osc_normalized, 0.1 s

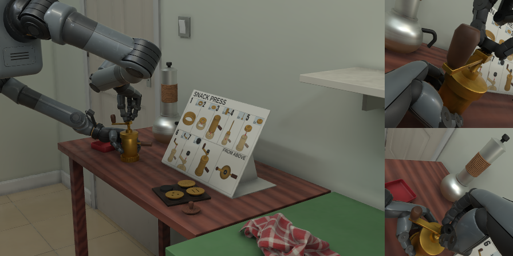R 482 -84 166, 0 0 -100, 96 27 0, 15, tips 16 29 123, 25 59 124, 6 61 124, -14 42 57. L 484 -82 42, -14 -87 -47, -99 16 0, 49, tips 17 -13 123, 26 -79 125, 6 -80 125, -14 -43 57. Base. Camera -669 -1480 616, 71 66 -27, 68 -73 0

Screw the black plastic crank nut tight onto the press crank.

[0.000, 0.000, 0.000, 0.006, -0.001, -0.304, 1.00, 0.000, 0.000, 0.000, 0.000, 0.000, 0.000, 0.000, 0.000, 0.000, 0.000, 0.000, 0.000, 0.000, 0.000, 0.000, 0.000, 0.000, 0.000, 0.28, 0.000, 0.000, 0.000, 0.000, 0.000, 0.000, 0.000, 0.000, 0.000, 0.000, 0.000, 0.000, 0.000, 0.000, 0.000]
